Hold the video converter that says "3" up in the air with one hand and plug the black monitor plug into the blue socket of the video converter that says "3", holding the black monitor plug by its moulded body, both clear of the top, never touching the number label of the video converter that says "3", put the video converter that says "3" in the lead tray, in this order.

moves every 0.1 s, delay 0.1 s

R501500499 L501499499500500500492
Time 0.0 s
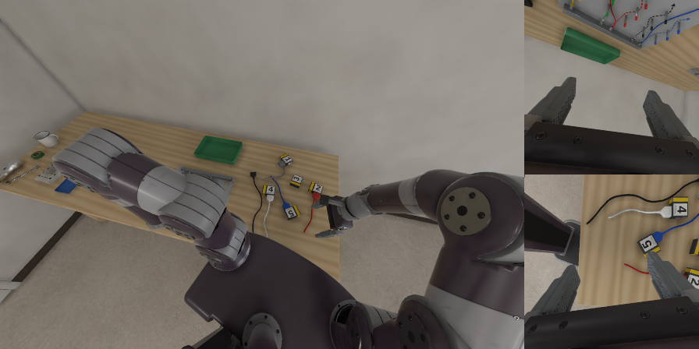C554 R550654309458590510501490599094e565544267 L418659346485559580402500481094e436556297

L505499501499503501500
L512500503498507502500
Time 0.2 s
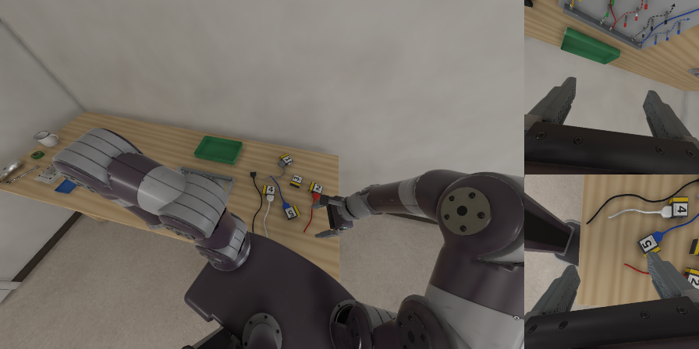C554 R550654309458590510501490599094e565544267 L418659347486559580402500483086e436556297

L523501506496513503500
L533502509494519505500
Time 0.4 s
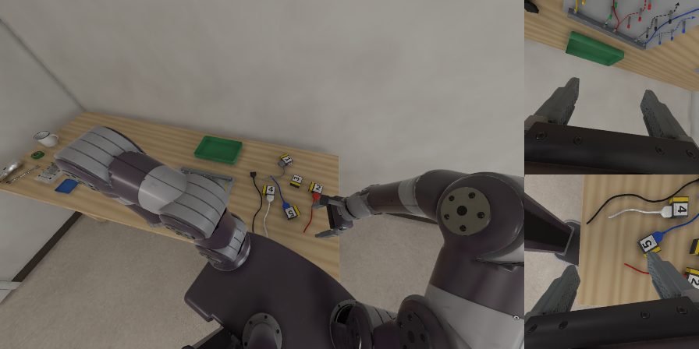C554 R550654309459590510501490599094e566544267 L422659348491561579400498491086e438555298

R501499500 L540503511493524506500
L543505511493527508500
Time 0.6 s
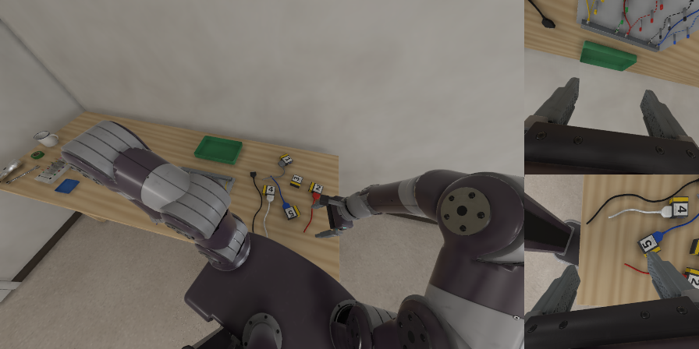C554 R550654309459590510501490599094e565544267 L430660350501565576401493508086e440554301

L543506511493529509500
L542507511493530510500
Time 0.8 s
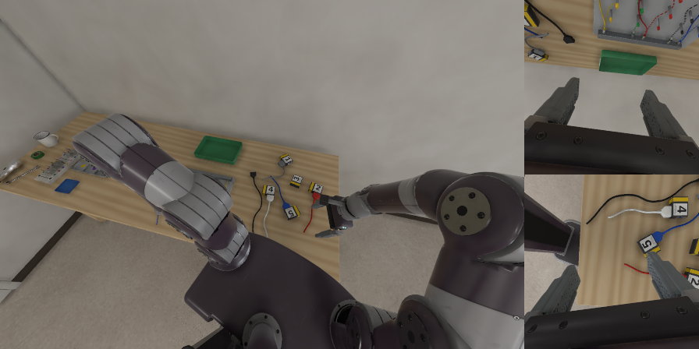C554 R550654309459590510501490599094e565544267 L439661353512569571405488528086e443553304

L541507510494530510500
L540508509495530510500
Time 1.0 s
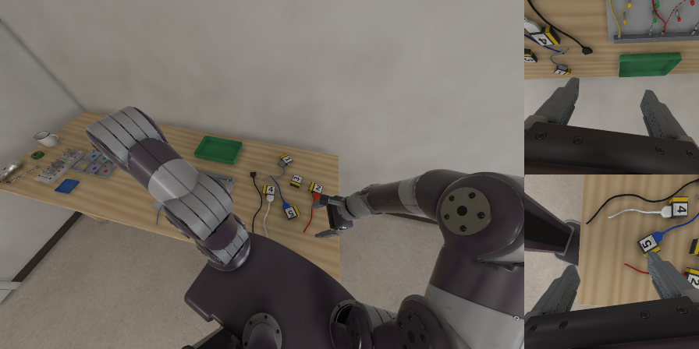C554 R550654309459590510501490599094e565544267 L447663355521574564414483548086e447553308

L538509508496531511500
L537509508497531512500
